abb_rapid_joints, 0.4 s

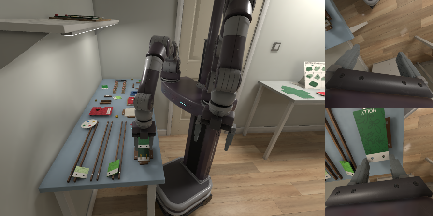R joints -43 52 13 72 0 44 -22, 423 149 84, -1 0 -100, -90 43 0, 51. L joints 41 0 20 123 0 36 -8, 272 372 220, 0 0 -100, -54 84 0, 94. Torso joints 722. Base. Camera 676 644 586, -50 -72 -48, -84 54 6
T_ROB_R: MoveAbsJ [-42.9,52.0,12.7,71.7,0.2,43.8,-21.7], vmax, fine, tool0;
T_ROB_R: g_MoveTo 51.3;
T_ROB_L: MoveAbsJ [40.9,0.5,19.9,123.2,0.2,36.0,-8.0], vmax, fine, tool0;
T_ROB_L: g_MoveTo 94.0;
Set_torso [722.3];
Set_base [0.0,0.0,0.0];

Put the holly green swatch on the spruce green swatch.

T_ROB_R: MoveAbsJ [-41.4,48.1,16.5,78.2,0.6,37.8,-24.1], vmax, fine, tool0;
T_ROB_R: g_MoveTo 44.4;
Set_base [0.1,-0.2,0.0];
